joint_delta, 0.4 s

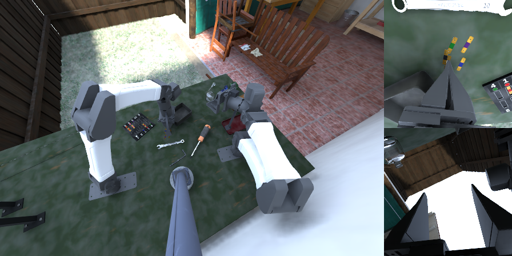R joints -13 -66 164 9 47 0, 288 -235 986, 84 50 -22, -47 86 20, 75. L joints 51 30 91 60 89 38, 263 8 868, -2 0 -100, 22 97 0, 0. Camera -96 -18 1478, 48 -13 -87, -27 -96 0

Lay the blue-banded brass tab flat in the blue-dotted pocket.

L490493500506500458515
